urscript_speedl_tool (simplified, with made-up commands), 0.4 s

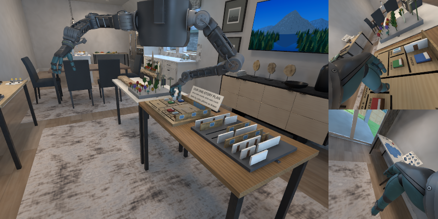R -561 160 988, 0 100 0, -27 0 -96, 96, tips 15 -12 123, 21 106 124, 4 106 125, -13 107 122. L 103 423 1371, -2 100 1, 79 3 -62, 34, tips 15 -23 124, 24 -71 126, 6 -71 125, -10 -40 66. Base. Camera 1366, 1 37 93, 100 -2 0

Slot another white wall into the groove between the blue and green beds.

right: speedl(in_tool([0.000, 0.000, 0.000, 0.00, 0.00, 0.00]), a=5)
right: rq_move(0)
right: set_thumb([0.000, 0.000, 0.000])
right: set_index([0.000, 0.000, 0.000])
right: set_middle([0.000, 0.000, 0.000])
right: set_ring([0.000, 0.000, 0.000])
left: speedl(in_tool([-0.213, 0.118, 0.000, 0.00, -0.03, -0.83]), a=5)
left: rq_move(166)
left: set_thumb([0.000, 0.000, 0.000])
left: set_index([0.000, 0.000, 0.000])
left: set_middle([0.000, 0.000, 0.000])
left: set_ring([0.000, 0.000, 0.000])
set_base([0.000, 0.000, 0.000])
